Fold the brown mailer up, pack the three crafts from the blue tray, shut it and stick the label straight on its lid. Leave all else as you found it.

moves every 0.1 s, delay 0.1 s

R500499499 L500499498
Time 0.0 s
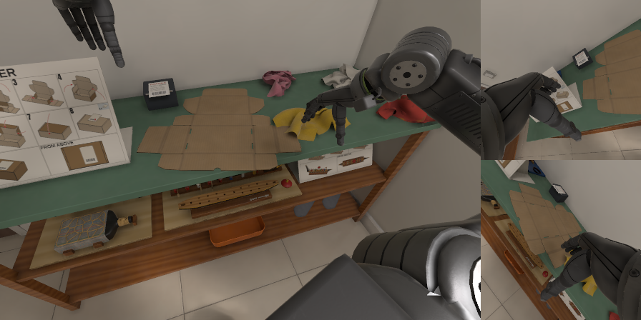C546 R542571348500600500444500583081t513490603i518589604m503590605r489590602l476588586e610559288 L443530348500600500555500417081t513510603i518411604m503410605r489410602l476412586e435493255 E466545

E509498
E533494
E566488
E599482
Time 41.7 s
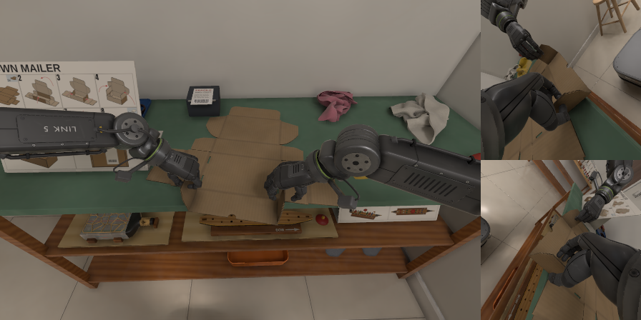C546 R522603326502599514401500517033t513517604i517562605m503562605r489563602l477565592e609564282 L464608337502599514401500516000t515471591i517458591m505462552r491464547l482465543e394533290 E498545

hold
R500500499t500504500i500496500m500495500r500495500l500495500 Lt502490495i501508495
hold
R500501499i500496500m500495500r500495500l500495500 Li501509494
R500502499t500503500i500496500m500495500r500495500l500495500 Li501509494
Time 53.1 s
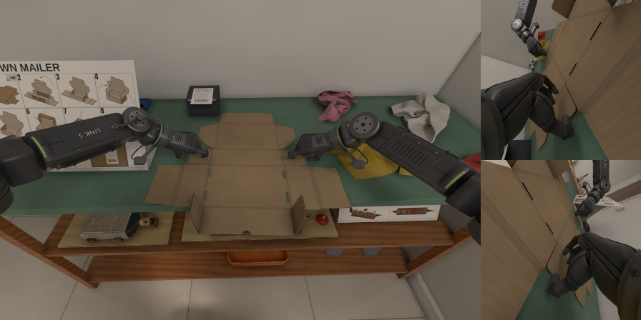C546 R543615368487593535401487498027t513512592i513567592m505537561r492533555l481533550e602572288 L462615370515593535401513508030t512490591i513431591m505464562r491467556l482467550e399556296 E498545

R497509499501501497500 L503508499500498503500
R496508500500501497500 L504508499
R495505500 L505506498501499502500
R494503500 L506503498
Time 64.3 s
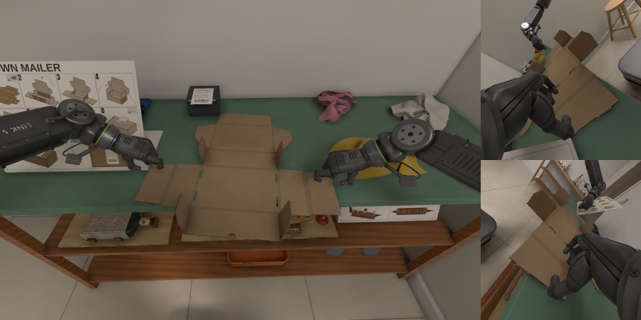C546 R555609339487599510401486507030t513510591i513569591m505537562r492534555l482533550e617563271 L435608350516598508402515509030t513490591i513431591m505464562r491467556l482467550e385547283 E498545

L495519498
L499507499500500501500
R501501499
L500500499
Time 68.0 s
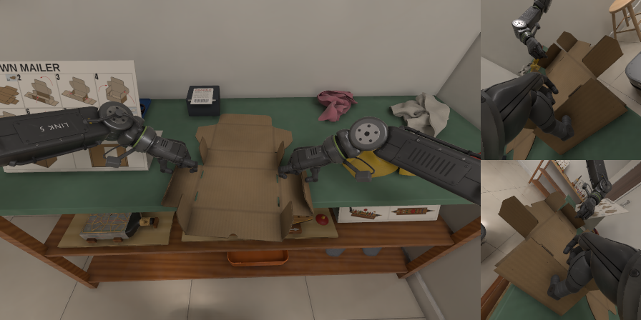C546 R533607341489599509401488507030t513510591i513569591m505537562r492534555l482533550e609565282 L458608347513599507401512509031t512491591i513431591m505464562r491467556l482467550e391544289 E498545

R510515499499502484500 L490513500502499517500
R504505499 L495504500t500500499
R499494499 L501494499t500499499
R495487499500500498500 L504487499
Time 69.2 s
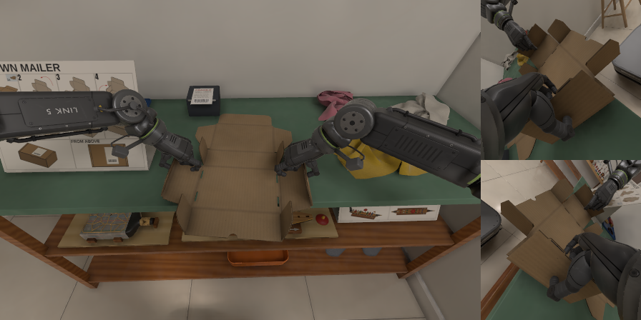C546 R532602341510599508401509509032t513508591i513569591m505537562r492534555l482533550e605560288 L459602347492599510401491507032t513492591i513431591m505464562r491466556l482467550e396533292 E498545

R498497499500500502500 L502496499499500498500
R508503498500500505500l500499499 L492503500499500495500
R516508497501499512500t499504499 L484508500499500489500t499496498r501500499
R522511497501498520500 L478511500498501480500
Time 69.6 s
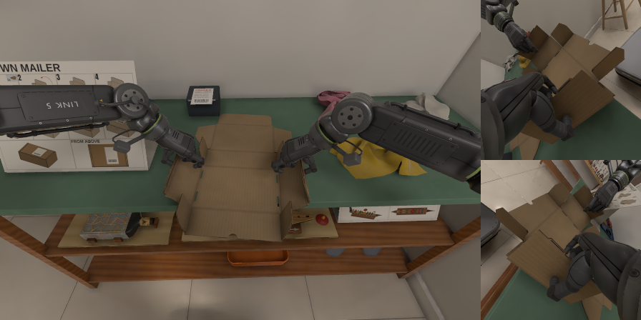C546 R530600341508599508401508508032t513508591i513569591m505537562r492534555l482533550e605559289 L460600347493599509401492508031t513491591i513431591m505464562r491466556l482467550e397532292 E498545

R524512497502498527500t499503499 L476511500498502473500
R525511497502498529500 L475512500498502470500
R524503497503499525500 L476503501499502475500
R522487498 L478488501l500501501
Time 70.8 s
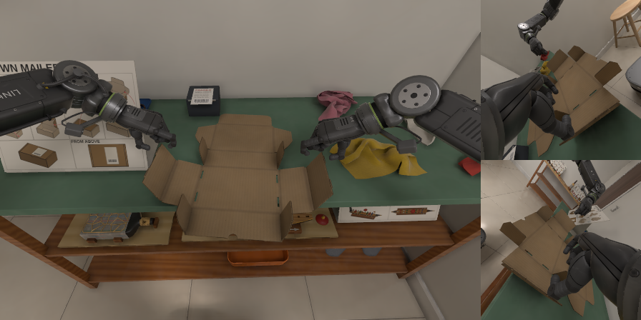C546 R541585340485598510401485506030t513510591i513569591m505537562r492534555l482532550e613557278 L449584348516598507402515509030t513490591i513431591m505464562r492466555l482467550e387537284 E498545

L500498499
hold
hold
Lt500501503i500498504m500500503r500500501
Lt502506509i501491511m499499517r500502510l501501503
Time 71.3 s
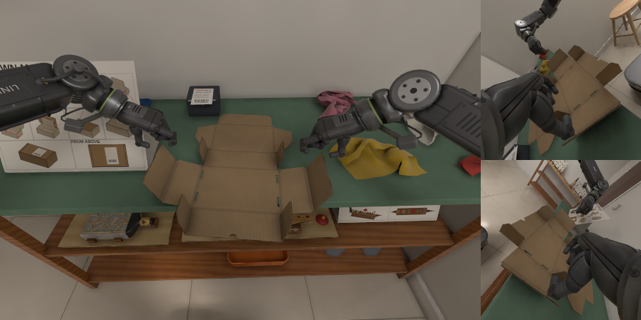C546 R541584340487599510401486507030t513510591i513569591m505537562r492534555l482532550e613556278 L449583348515599507401514509030t513490591i513431591m505464562r491466555l482467551e387536284 E498545

Lt500513512i502484512m498481535r499494532l501501520
Lt499517509i504484508m498453538r497465545l498481538
Lt500513504i504491503m499454525r498445535l493452534
Lt500508501i503496500m500465508r499456517l493446515
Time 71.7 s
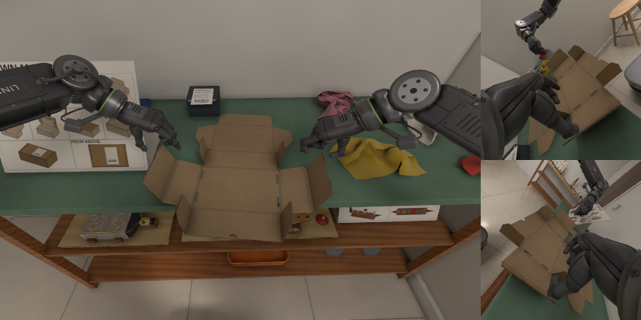C546 R541584340487599510401486507030t513510591i513569591m505537562r492534555l482532550e613557278 L449583348515599507401514509069t513505603i515412604m503436603r490450596l482461581e387536284 E498545

Lt499503500m500484500r501478501l497466499
Li501500500r500489498l500487495
Lt499500500l500494497
Lm500499500
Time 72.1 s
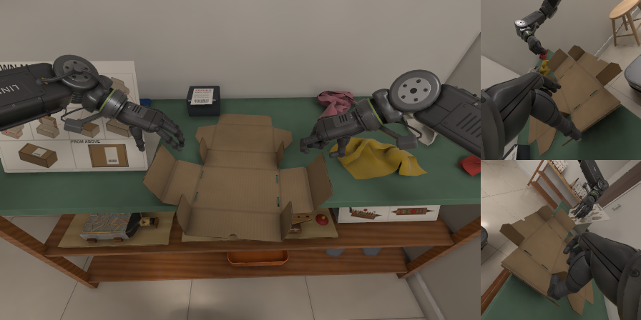C546 R541584340487599510401486507030t513510591i513569591m505537562r492534555l482532550e613557278 L449583348515599507401514509081t513510603i518413605m503411605r490413603l477415588e387536284 E498545

Rt501498504i500503505m500500505r500500502l500500501
Rt502492511i501510512m499505522r500497513l501497506
Rt501486512i503517512m498526538r498512537l500504527
Rt499483508i504513508m498546536r496541545l497527540
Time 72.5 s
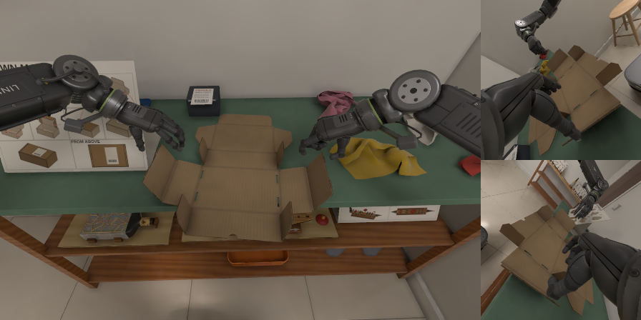C546 R541584340487599510401486507039t514505598i513577601m505537576r492531563l483530554e613557278 L449583348515599507401514509081t512510603i518413605m503410605r489410602l476412586e387536284 E498545

Rt500487503i504509502m499544521r498553532l494553530
Rt499493500m500530505l492551510
Rm500514500r501520500l498529496
Rr500511498l500512495
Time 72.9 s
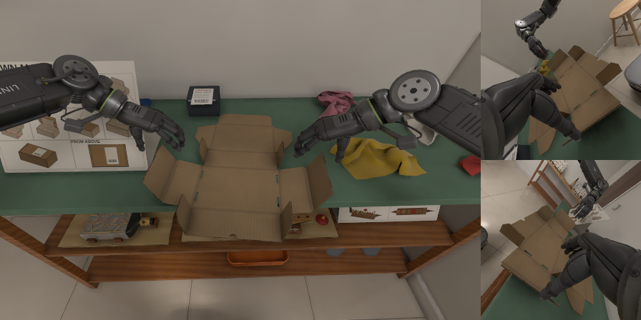C546 R541584340487599510401486507081t514490603i517588605m503585606r489582603l476581589e613557278 L449583348515599507401514509081t512510603i518413605m503410605r489410602l476412586e387536284 E498545

Rl501504498
Rr500504499
R499500497501500499500t500508502i500497501m500497500r500497500l500499501 L505499500t500497501i500503501m500503500r500504500l500502501
R494500490503500498500t500514502i500491501m500491500r500490500l500494503 L523499504501499500500t500492501i500509500m500509500r500509500l501506503
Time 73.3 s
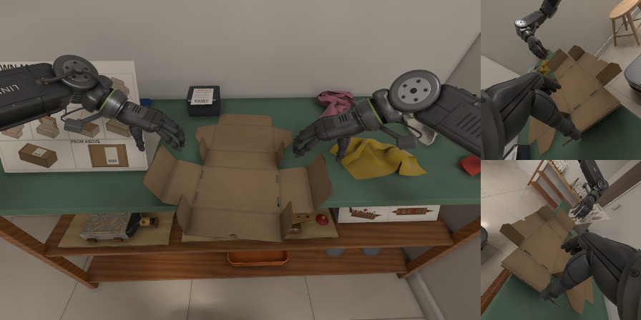C546 R541584340487599510401486507081t513490603i518587605m503589606r489590602l477587586e613557278 L449583348515599507401514509081t512510603i518413605m503410605r489410602l476412586e387536284 E498545

R488501481505501497500t500516501i500489500m500489500r500488500l500491504 L545498509502499500500t500489501i500511500m500512500r500512500l501508504
R482501472507501496500m500489500r500488500l500492504 L567498514503498500500t500488500i500510499m500512500r500512500
R477502465508501495500t500509499i500496498m500489499r500488500l500493503 L581497517504498499500t500489500i500510500m500512500r500512500l500506503e546490536
R473502459510501494500t499506500i500494499m500488500r500488500l500490502 L589497519504498499500t500489500i500513500m500512500r500512500l500508502
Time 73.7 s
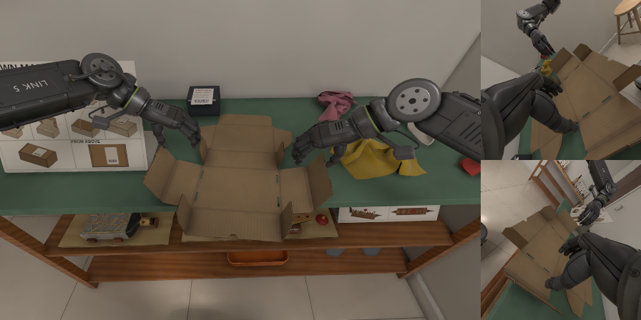C546 R537584335491598515401490507057t513506605i517575606m503577605r489576602l477578590e615556276 L464583351514599509401513508060t513498605i518425605m503424605r489424602l477420590e392534289 E498545

R471503456511501494500t500508500i500489500m500488500r500489500l500490501 L592497519504498499500t500487500i500511500m500512500r500512500l500509502
R470503454511501494500i500489500m500495500r500495500 L593497519504497499500t500493500i500502500m500501500r500505500l500510501
R471506456510501494500i500495500m500495500r500497500l500497499 L594497519505497499500t501479496i500508499m500504499r500504500l500509500
R475512462509501495500t500500499m500499500l500497500 L593497519505497498500t500499500i500502500m500503500l500503500
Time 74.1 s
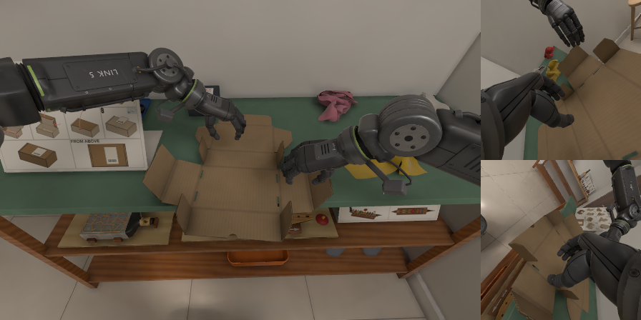C546 R528585321498596527400496508038t513514605i517565605m503565605r489565602l477568592e616555274 L492582358514598512401513506038t512485605i518435605m503434605r489436602l477431592e411531301 E498545

R481519471507500496500t500510498i500495499m500495499e496503506 L589500519504498499500t501494499i500506499m500505499l500503500
R487523481t500501500i500498500m500499500 L576512516501499501500t500507501i500498500m500502500
R493525489t500509499i500495499m500497499 L559525512498500503500
R496526494t500496501i500501501m500501501 L537536507496501504500
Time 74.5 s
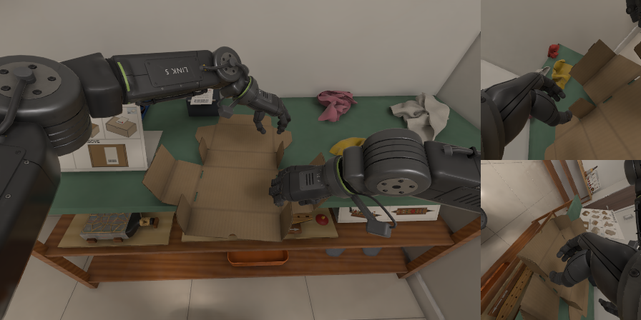C546 R523591313503594534400500508030t513519604i517562605m503562605r489564602l477565592e615556276 L519584364513598515401513505029t513481604i518440605m503438605r489437602l477435592e436533308 E498545

R498526497 L519540504495501505500
R498526498 L507541501494502505500e530538501
R499523499i500501500 L502538500494502505500e526539500
R499516498 L500528499
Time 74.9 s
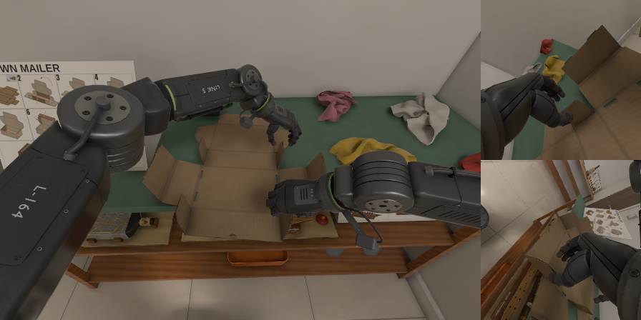C546 R522600312503594534400500508034t513516604i517562606m503563606r489564602l477565592e614559275 L526597365508599508400508506033t513483604i518438605m503438605r489437602l477436592e451542310 E498545

hold
R499503499 L499506498499500501500
L499501498
R499500499
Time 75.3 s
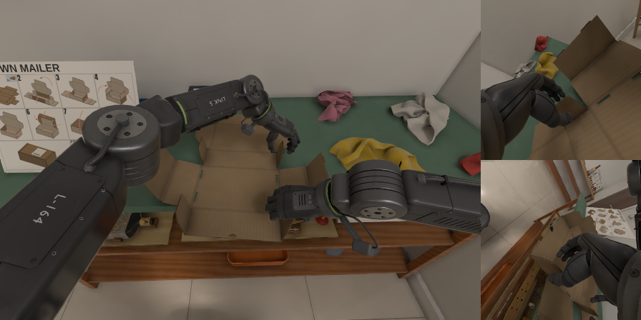C546 R522603312503594534400500508034t513516604i517563606m503563606r489564602l477565592e614561275 L526602365506600505400506507033t513484604i518438605m503438605r489437602l477436592e455550310 E498545

hold
Rt500501500i500499500m500499500
Rt500505500i500494500m500494500r500495500l500496500 Lt500496500i500504500m500505500r500505500l500504500
R499500499 L499500499
R499501499t500505500i500494500m500494500r500495500l500496500 L499501499t500496500r500505500l500504500
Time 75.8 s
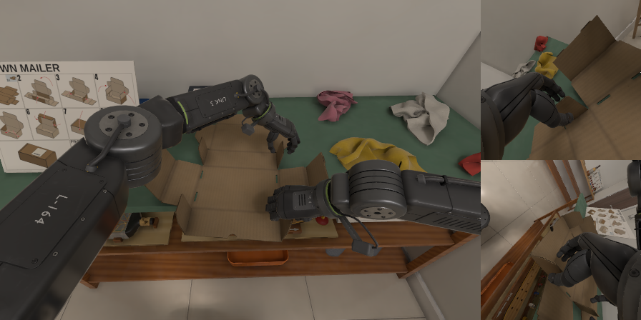C546 R522603312503594534400500508032t513517605i517561606m503561606r489563602l477564592e614561275 L526602365506600505400505507032t513483604i518439605m503439605r489438602l477436592e455550310 E498545

R499502499t500504500i500494500m500494500r500495500l500495500e500501500 L499502499t500497500i500504500m500505500r500505500l500504500e501507500
R499502499t500504500i500494500m500494500r500495500l500495500 L499502498t500497500i500504500r500505500l500505500e501508500
R499502499t500504500i500494500m500494500r500495500l500495500 Lt500497500m500505500r500505500l500505500e499508499
Rt500504500i500494500m500494500r500495500l500494500 L499502498t500497500i500504500m500505500r500505500l500506500
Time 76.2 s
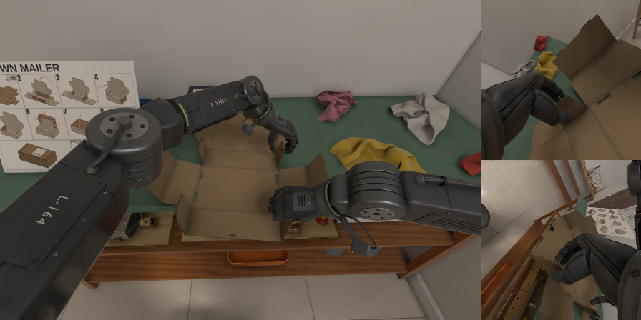C546 R522603312503594534400500508018t513523605i517553606m503553606r489556602l476558592e614561275 L526603366506600505400505506021t513479604i518444605m503445605r489445602l477442592e455551310 E498545

R499501499t499504500i500494500m500494500r500495500l500494500 Lt500497500i500504500m500505500r500505500l500506500
R498501499t499505500i500493500m500494500r500495500l501494500 L499501499t500497500m500505500r500505500l500506500
Rt500505500i500493499m500494499r500495500l501494500 Lt500496500i500504500m500505500r500505500l500506500
R497501500t500505500i500495499r500495500l500494500 Lt499496500i500504500m500505500r500505500l500506500
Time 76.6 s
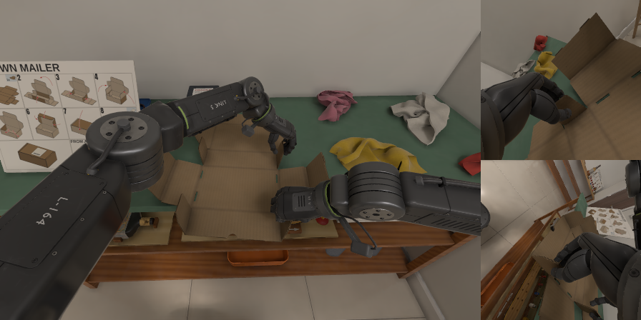C546 R522604312503594534400500508006t512527605i517547606m503546606r489550602l476551592e614561275 L526604365506600505400505507013t513475604i518448605m503451605r489451602l477449592e455552310 E498545

R497500500t500505500r500495500l500495500 L499500498t499496500i500504500m500505500r500505500l500505500
R497500499t501508497i500495498m501498499r500491500l500493500 Lt500496500i500504500m500505500r500504500
R497500499t502518493i499490496m501495498 Lt500496500i500504500m500503500
R497499502t504527486i498484493m501492496 Lt500501500i500504500
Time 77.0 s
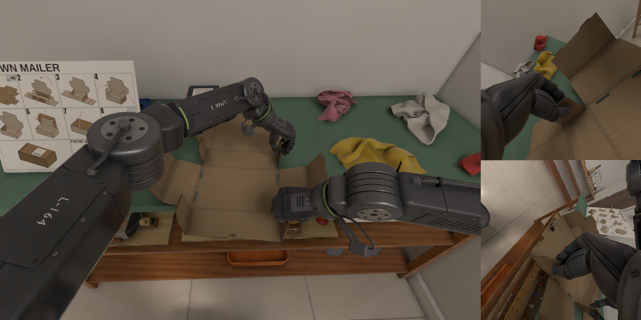C546 R521604312503594534400500508000t512530605i518543606m503543605r489543603l476544592e614562275 L526604365506600505400505507004t512471604i518453605m503457605r489456603l476456592e455552310 E498545

R497496505t504528485i498484492r502494497 L498500499t500499500i500504500l501501500
R498494509t504529485i498484492m500492496r502494497 Lt501487496i499504498m501504498r501503499l501504500
R499493512t503528486 Lt503476490i499509495m501506496r501504498
R500493515 L499500498t505470485i499512493m501508495r501505498l501503499
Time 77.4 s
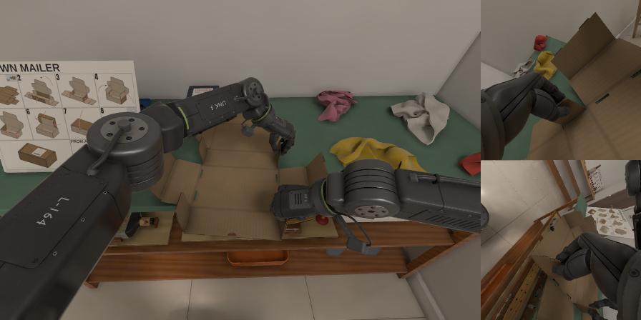C546 R521603314503594534400500508000t513531604i518541605m503541605r489541603l477540592e613562277 L526604366506600505400505507000t512471605i517457605m503458606r489457603l477457592e455552310 E498545

R501493518i498485493 Lt505472486i500510495l502504498
R501495521 Lt505472486m500508496
R501497523 Li499510495l501503499
R501500524
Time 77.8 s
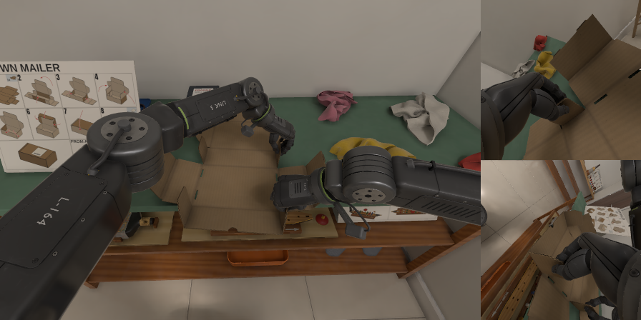C546 R521601319503594533400500508000t514531604i518541605m502541605r489541603l477540592e612561278 L526604366506600505400505507000t512469604i520459604m504459605r489458602l477458592e455552310 E498545

R501502524 L500501498
R501505524
R501509524
R502512522t500528486 Lt506471485l502503499
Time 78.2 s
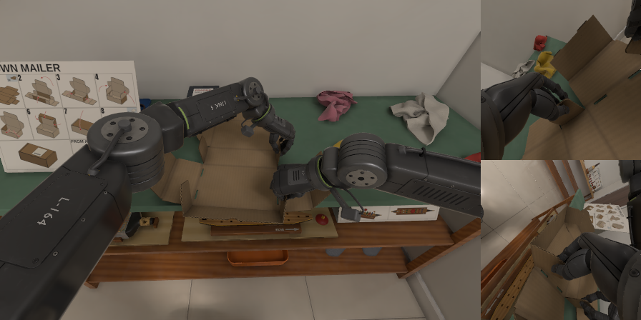C546 R521601326502594533400500507000t515531604i517541605m502541605r489539603l477540592e611561281 L526604366506600505400505507000t512469604i522460603m503459605r489459602l476459592e456552310 E498545

R502515520
R501516517m503491495
R501517514 Lt506471485i495510494l503503499
R501514509
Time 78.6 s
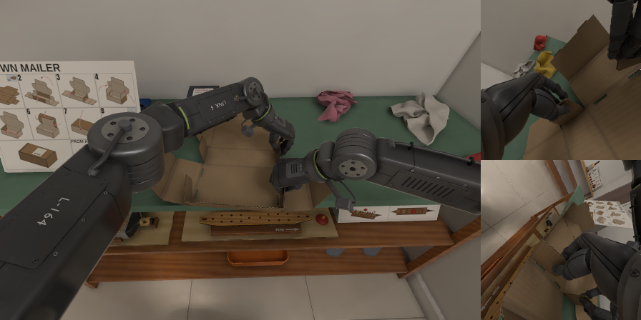C546 R522604332502594534400500508000t513532604i517541605m501541605r490538602l477540592e609563283 L526604366506600505400505507000t512469604i522460603m503459605r489459602l477459592e456552310 E498545

R501511505
R500507501 Lt507471485i501508497
Lt508471485i502507497
hold
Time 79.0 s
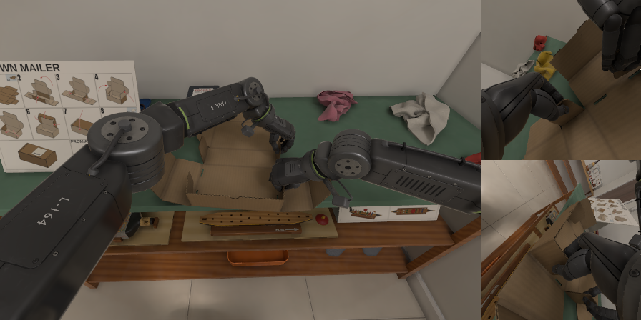C546 R522607335502594534400500508000t513532604i517541605m501541606r489539603l477540592e608564283 L526604366505600505400505507000t511469604i515459603m502459605r489458602l477458593e456552310 E498545

Li500509496l502504498
L500500497
Rt501527486m503490493 L499498493500499500500e491503501
L499496489501499500500
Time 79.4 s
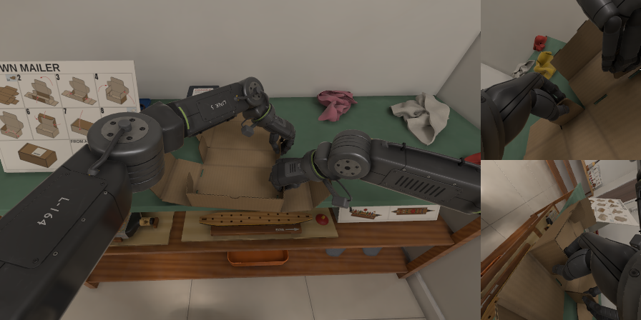C546 R522607335502594534400500508000t513532604i517541605m501541606r489540603l477540592e608564283 L526604366505600505400505507000t512469604i519459604m502459605r489458602l477458592e456552310 E498545

L499495485i497509495l501503499
L498495482501499499500
Re499502500 L498496478501499499500e475497502
Re500496501 L498498476i500508496
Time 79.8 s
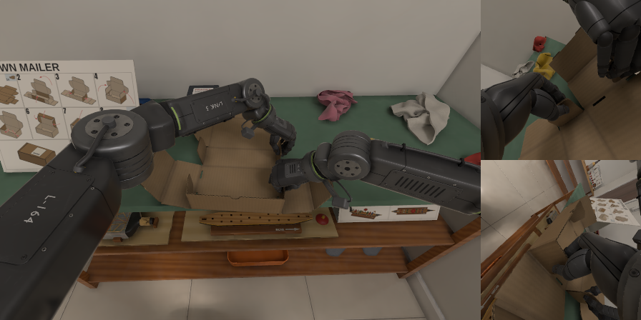C546 R522607334502594533400500508000t513532604i517541605m503541605r489540603l477540592e608564283 L526603362505600507400505507000t511469604i517459604m502459605r489459602l477459592e450551310 E498545

L498501476501500499500
L498504476
L498507477501500499500t509471485i499510495l499503499
L498509477
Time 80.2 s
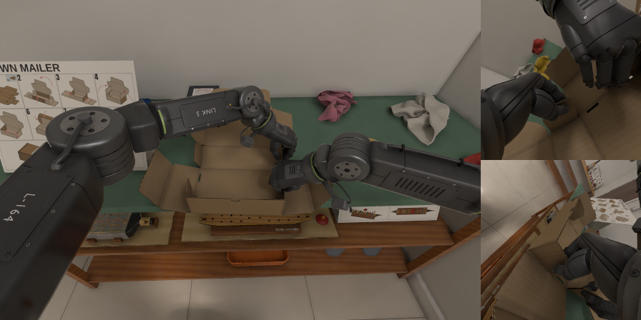C546 R522608334503594533400500508000t514532604i517541605m503542605r489539603l477540592e608563283 L525603356506599509400505507000t511468604i517458604m502459605r490459602l478459592e442550311 E498545

Rt499527487m501490494r501495497 L498511478
L498511480500499500500
L498509486
Rm498492496
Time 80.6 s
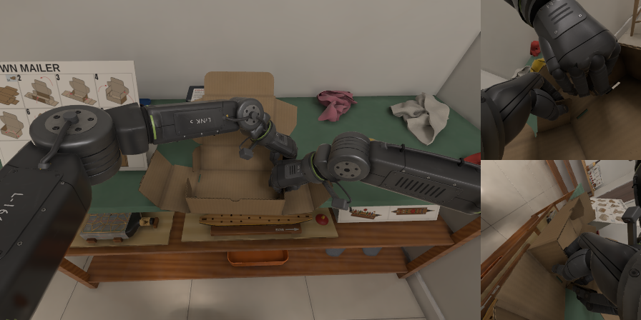C546 R522608334503594533400500508000t514532604i517541605m506542605r489539602l477540592e608563283 L525606350506599510400505507000t511467604i514457604m502458605r490459602l477460592e438550310 E498545

Lt509473486m502509496l499501499
hold
Rm499490494
hold
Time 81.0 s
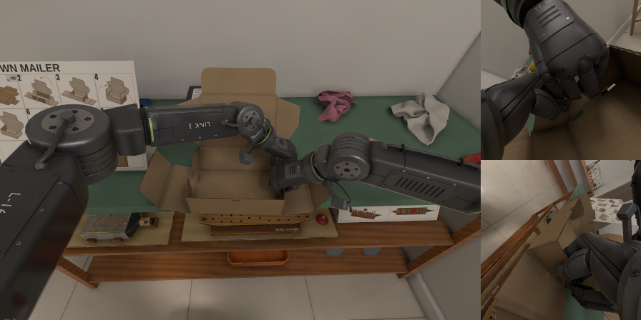C546 R522608334503594533400500508000t514532604i517542605m504542606r489538602l477540592e608563283 L525607349506599511400505507000t512467604i514457604m504458606r490459602l477460591e437550310 E498545

Lt507476488l498501500
L499499498t503489496i502505498m500504498r500501499l499500500
L499496500t500501500i500499500m500499500r500499500l501500500
L500494503l500499500
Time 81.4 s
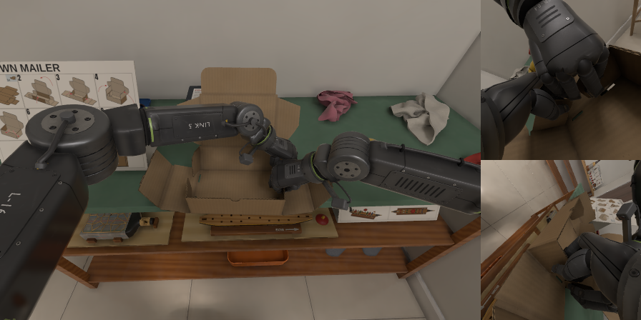C546 R522608334503594533400500508000t514532604i517541605m507542606r489538602l477540592e608563283 L525607349506599510400505507000t513467604i515457604m505458606r490459602l476459591e437550310 E498545

L500492506499500500500t500501500i499498500m500499500r500498500l499498500
L500483507t501501500i499497500m500498500r500498500l498496501
L499470507t500503500i499495500m501496500r500496500l500496500
L495455507t500509500i500488501m500488500r500488500l500488500
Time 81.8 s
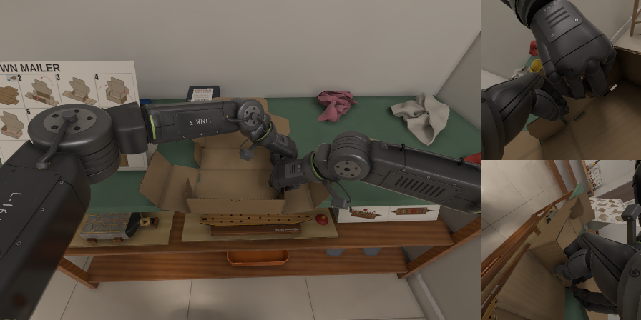C546 R522607335503594534400500508000t514532604i517541605m507542605r489538602l477540592e608563283 L525605351505599509400505507001t512469604i514456604m505456606r489457602l476457592e438549311 E498545

L489445507t500514500i500483501m500486500r500485500l500483500
L472450509502501500500t500513500i501484501m499484500r500483500l500485501
Ri499486493m497489493 L451464511504501501500m499491499l501488500
L433479513505502501500l501493499
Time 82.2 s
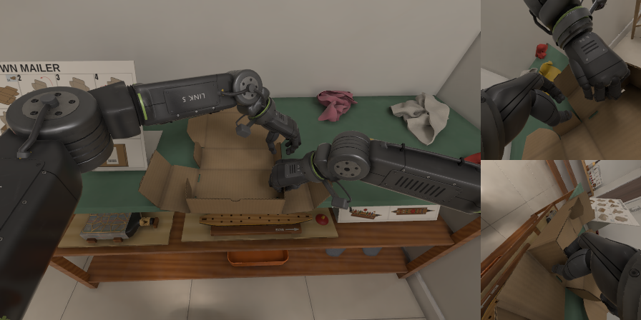C546 R522607335502594534400500508000t514532604i517541605m507542605r489538602l477540592e608563283 L522590353506599510400505507028t512481604i515441605m504440606r489442602l475441592e436542310 E498545

L423490514506502502500i502499500l501496499
L419495514506502502500r500499500
L418498513506502503500
L419499513506502503500
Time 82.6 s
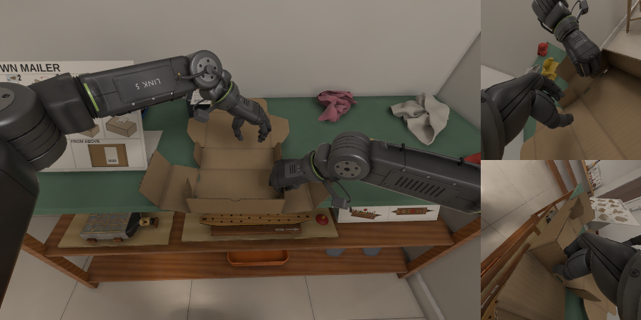C546 R522607335503594534400500508000t513532604i516542605m506542605r489538602l477540592e609563283 L500584358505599516400503509036t512485604i517437605m504436605r489436602l477435591e420540306 E498545

L422501513506502503500
L437509510505501502500
L457520507
L476522503
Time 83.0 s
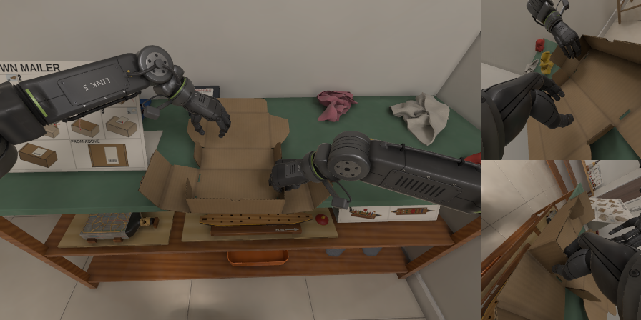C546 R523607335503594534400500508000t513532604i516541605m506542605r489538602l477540592e609563283 L476584363503597523401500511036t512485604i517437605m504436605r489436602l477434591e406542300 E498545

hold
hold
hold
hold
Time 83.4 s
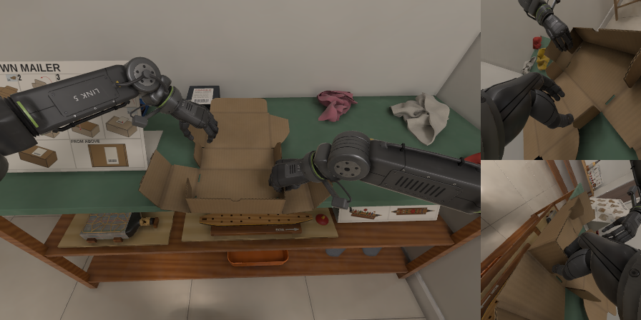C546 R522607335503594534400500508000t513532604i516542605m506542605r489538602l477540592e609563283 L470590364502597524401499511036t512485604i517437605m504436605r489436602l477434591e403545299 E498545

L496503496500497500500m500501500r500501500l500502500
Rt498524489i500487495m499489493 L492506494500494500500t500495500i500504500m500505500r500505500l500506500
R499501499501499500500t498522490i500488495 L492514495500494500500
Rt497520491i500489495m499490494r501497499 L494520499i500504500m500505500r500505500l500506500
